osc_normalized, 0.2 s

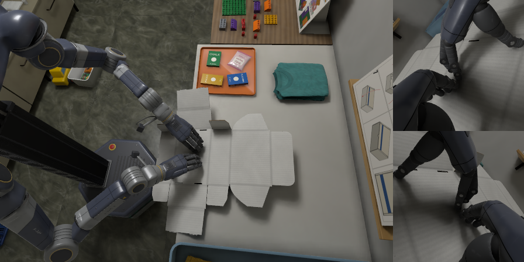R 515 -43 16, 28 6 -96, 74 63 25, 96, tips 15 -17 120, 21 106 124, 4 107 125, -13 107 122, -28 104 102. L 515 60 17, 27 -6 -96, -72 65 -24, 96, tips 14 14 122, 21 -105 125, 4 -106 125, -12 -107 122, -27 -101 104. Base. Camera 654 -251 901, -11 38 -92, 99 9 -8

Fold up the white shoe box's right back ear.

[-0.006, -0.002, 0.004, 0.000, 0.000, 0.000, -1.00, 0.000, 0.000, 0.000, 0.000, 0.000, 0.000, 0.000, 0.000, 0.000, 0.000, 0.000, 0.000, 0.000, 0.000, 0.000, 0.004, -0.002, -0.029, 0.000, 0.000, 0.000, -1.00, 0.000, 0.000, 0.000, 0.000, 0.000, 0.000, 0.000, 0.000, 0.000, 0.000, 0.000, 0.000, 0.000, 0.000, 0.000, 0.000, 0.000, 0.000]
